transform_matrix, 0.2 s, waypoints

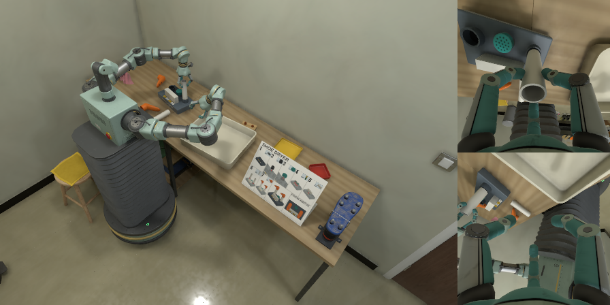R 426 -256 277, -7 59 -80, -98 -18 -4, 66, tips 0 -41 147, 35 20 146, -36 21 146. L 613 72 205, -2 1 -100, 60 -80 -2, 31, tips 0 23 145, 20 -13 146, -21 -12 146. Base. Camera -509 -1236 1429, 52 40 -75, 65 -76 5
right matrix: 0.165 -0.984 -0.073 0.426 -0.785 -0.176 0.594 -0.256 -0.598 -0.041 -0.801 0.277; gripper: 0.066; thumb: 0.000 -0.041 0.147; index: 0.035 0.020 0.146; middle: -0.036 0.021 0.146
left matrix: 0.800 0.600 -0.024 0.613 0.600 -0.800 0.007 0.072 -0.015 -0.020 -1.000 0.205; gripper: 0.031; thumb: 0.000 0.023 0.145; index: 0.020 -0.013 0.146; middle: -0.021 -0.012 0.146
base: 0.000 0.000 0.000

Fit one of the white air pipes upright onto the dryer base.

right matrix: 0.165 -0.984 -0.073 0.426 -0.785 -0.176 0.595 -0.256 -0.598 -0.041 -0.801 0.277; index: 0.036 0.021 0.146; middle: -0.035 0.020 0.146
left matrix: 0.799 0.601 -0.023 0.613 0.601 -0.799 0.008 0.072 -0.014 -0.020 -1.000 0.190; gripper: 0.016; thumb: -0.001 0.005 0.137; index: -0.005 0.000 0.130; middle: 0.006 0.001 0.131
